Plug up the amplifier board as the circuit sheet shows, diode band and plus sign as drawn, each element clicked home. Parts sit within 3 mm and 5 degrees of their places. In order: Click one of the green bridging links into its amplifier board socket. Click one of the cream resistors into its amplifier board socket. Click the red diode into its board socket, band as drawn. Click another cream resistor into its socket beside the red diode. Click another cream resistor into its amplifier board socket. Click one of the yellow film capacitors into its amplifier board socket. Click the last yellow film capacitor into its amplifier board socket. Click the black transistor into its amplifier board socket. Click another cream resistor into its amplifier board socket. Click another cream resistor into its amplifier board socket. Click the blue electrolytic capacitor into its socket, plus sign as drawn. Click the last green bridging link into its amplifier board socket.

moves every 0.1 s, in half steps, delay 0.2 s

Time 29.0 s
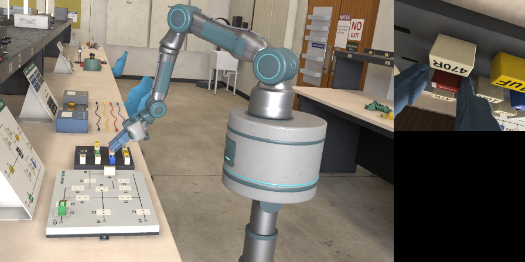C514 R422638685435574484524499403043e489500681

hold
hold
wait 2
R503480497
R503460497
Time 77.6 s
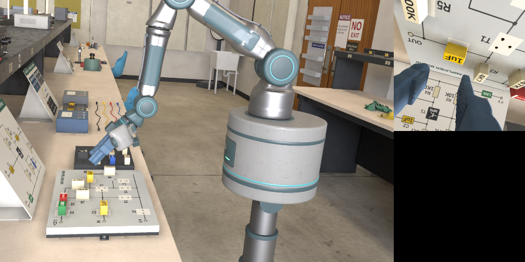C514 R423622603438577484524499403044e484480617

R456504622
R455504621
R457506620
R457508617501502502500
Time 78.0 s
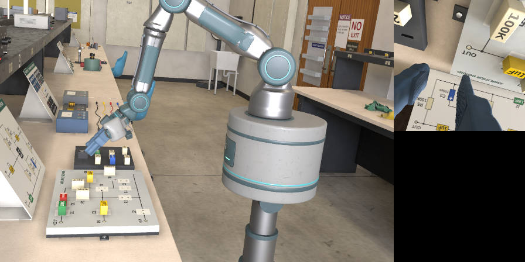C514 R412623629437576484524499403044e482483637

R461510606
R468514589
R477516563
R485516541
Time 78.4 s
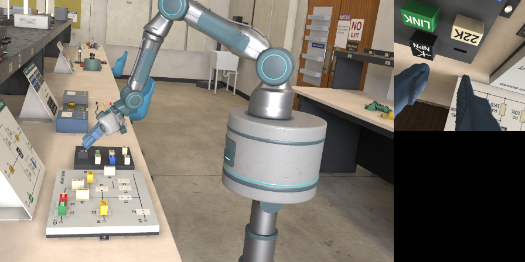C514 R403625653437576484524499403044e482489654

R494510518
hold
hold
R503498497501500502500
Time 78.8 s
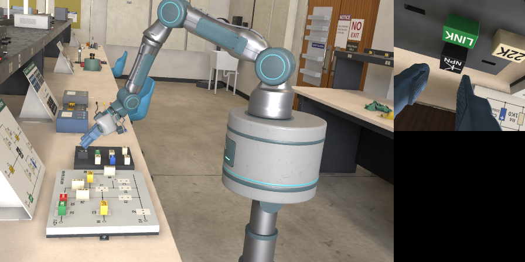C514 R399629664437576484524499403044e481495661

hold
hold
hold
hold
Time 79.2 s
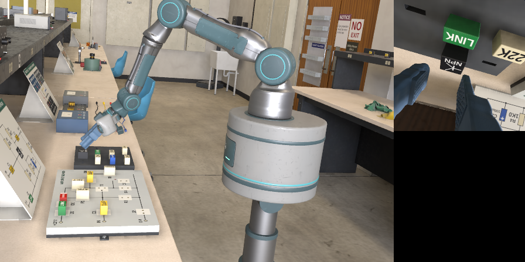C514 R399629664436576485524500403044e481495661

R505496496
R505496493
hold
hold
hold
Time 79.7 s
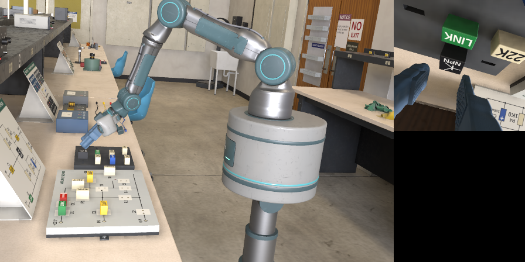C514 R399629663436576485524500403044e481495660

R503506497
R505518496498500501500
R503528497
R502532499
R501528502
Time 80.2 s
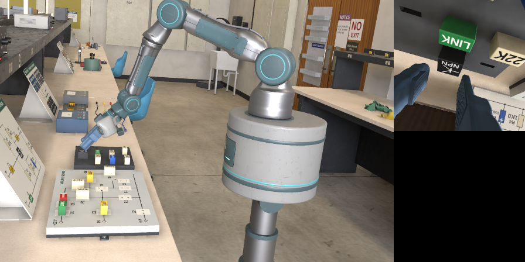C514 R399631663436575484524500403044e480497660

R501518502
R504508502
R503502500
R502498499
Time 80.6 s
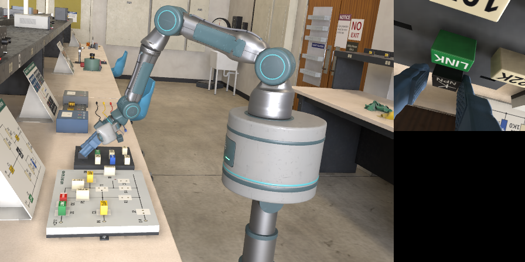C514 R399638663436575484524499403044e479502661

hold
R503496497500500500460
R503496497500500500460
R502496499500500500460
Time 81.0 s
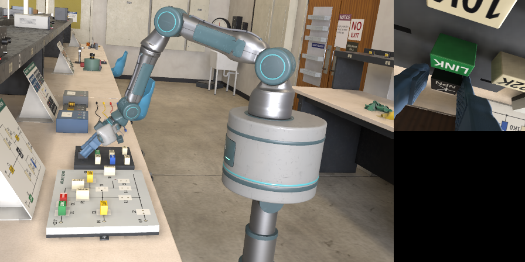C514 R399638664436575484524499403044e479503662

R502498499500500500490
R503498497500500500490
R503496497501500502490
hold
